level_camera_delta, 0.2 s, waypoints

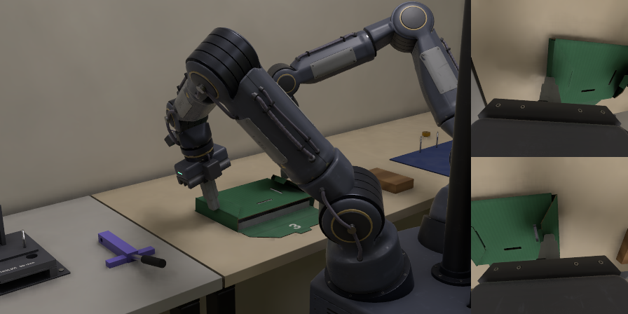R 113 481 1436, 5 100 4, 79 -6 61, 0. L -57 507 1308, 21 96 16, 76 -26 59, 0. Base. Camera 551, 0 29 96, 100 2 0

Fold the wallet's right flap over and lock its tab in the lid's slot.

R493507495498500503500 L501508499499500500500 B500500500
